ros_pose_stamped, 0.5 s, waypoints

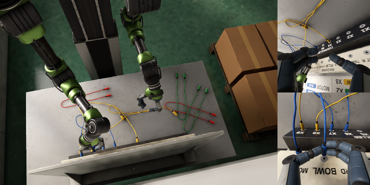R 497 -108 1007, 20 0 -98, -12 99 -3, 4, tips 0 -9 126, 12 13 130, -12 12 131. L 361 198 1064, 38 -38 -84, 71 70 1, 25, tips 0 22 129, 12 -20 130, -12 -20 130. Base. Camera 694 88 2153, -37 8 -93, 19 98 0
right_pose: {position: {x: 0.4968, y: -0.1078, z: 1.0067}, orientation: {x: -0.061, y: 0.993, z: -0.008, w: 0.100}}
right_gripper: {position: 0.0042}
right_thumb: {thumb_x: 0.0000, thumb_y: -0.0088, thumb_z: 0.1264}
right_index: {index_x: 0.0115, index_y: 0.0128, index_z: 0.1304}
right_middle: {middle_x: -0.0115, middle_y: 0.0121, middle_z: 0.1311}
left_pose: {position: {x: 0.3612, y: 0.1981, z: 1.0642}, orientation: {x: 0.370, y: 0.886, z: -0.105, w: 0.259}}
left_gripper: {position: 0.0249}
left_thumb: {thumb_x: 0.0000, thumb_y: 0.0217, thumb_z: 0.1292}
left_index: {index_x: 0.0115, index_y: -0.0205, index_z: 0.1303}
left_middle: {middle_x: -0.0115, middle_y: -0.0201, middle_z: 0.1305}
base: {forward: 0.0000, left: 0.0000, turn_left: 0.000}

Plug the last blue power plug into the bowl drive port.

right_pose: {position: {x: 0.5098, y: -0.1083, z: 1.0083}, orientation: {x: -0.059, y: 0.993, z: -0.005, w: 0.101}}
right_gripper: {position: 0.0000}
right_thumb: {thumb_x: 0.0000, thumb_y: 0.0013, thumb_z: 0.1203}
right_index: {index_x: 0.0115, index_y: 0.0018, index_z: 0.1243}
right_middle: {middle_x: -0.0115, middle_y: 0.0002, middle_z: 0.1241}
left_gripper: {position: 0.0246}
left_thumb: {thumb_x: 0.0000, thumb_y: 0.0224, thumb_z: 0.1297}
left_index: {index_x: 0.0115, index_y: -0.0211, index_z: 0.1305}
left_middle: {middle_x: -0.0115, middle_y: -0.0205, middle_z: 0.1307}
base: {forward: 0.0002, left: 0.0000, turn_left: 0.000}
